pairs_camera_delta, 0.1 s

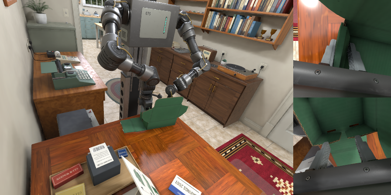R -18 103 952, -12 85 52, 34 53 -78, 54. L 177 155 1033, 6 100 8, -93 8 -37, 26. Base. Camera 668, 13 -85 -52

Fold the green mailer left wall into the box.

R: position x=-10 y=-15 z=-15 rotation rx=-0.8 ry=+9.2 rz=+4.1 grip=-11 | L: position x=+6 y=-2 z=+3 grip=-10 | base forward=+0 left=+0 turn_left=+0.0
